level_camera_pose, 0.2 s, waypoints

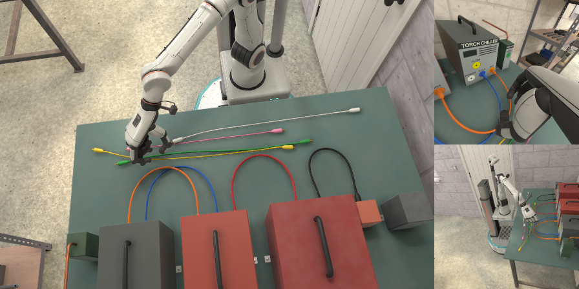R -293 1065 418, 22 93 -31, -81 0 -58, 18, tips 24 38 155, 24 95 157, 9 62 105, -14 57 94, -31 56 85. Base. Camera 2021, -7 92 40, 100 7 0
R427766355522593469419500442018t500500500i500500500m500500500r500500500l500500500 B500500500

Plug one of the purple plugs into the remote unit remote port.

R424766366525593473426500433019t500499500
